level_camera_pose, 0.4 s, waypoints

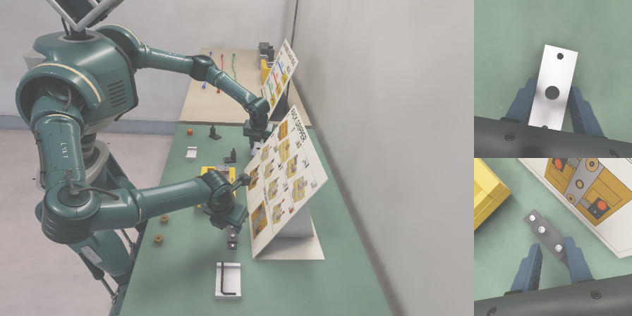R 15 654 704, 21 90 38, 86 1 -51, 30. L 117 679 1189, 9 94 34, 97 1 -26, 41. Base. Camera 705, 2 53 85, 100 -5 0
R504664426521590538586501449030 L529670547509594534597501474041 B500500500

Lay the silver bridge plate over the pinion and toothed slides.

L518649532517595525580502439031
